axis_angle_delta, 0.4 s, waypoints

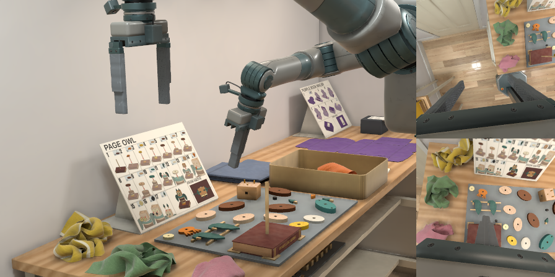R 606 -57 238, 32 -2 -95, -6 -100 0, 0. L 519 430 483, 0 0 -100, 0 -100 0, 128. Base. Camera -331 1461 680, 55 -81 -20, -83 -55 -3

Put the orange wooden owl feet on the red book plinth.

right position: 12.2 1.4 -8.5; rotation: 0.00 -0.04 -1.00 7.2; gripper: 4.0
left position: 0.0 0.0 0.0
base: 0.0 0.0 0.0
